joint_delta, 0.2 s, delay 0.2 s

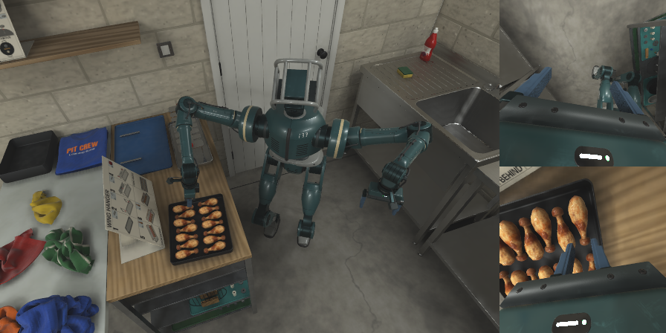R joints -37 128 20 105 -78 62 93, 451 -399 888, 11 -17 -98, -86 -51 0, 31. L joints -1 111 16 110 115 -95 24, 351 410 1027, 0 0 -100, 0 -100 0, 110. Torso joints 305. Base. Camera 1111 195 1998, -63 -26 -73, -32 95 -6

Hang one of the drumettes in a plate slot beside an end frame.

R497502498503495496504500 B500500500
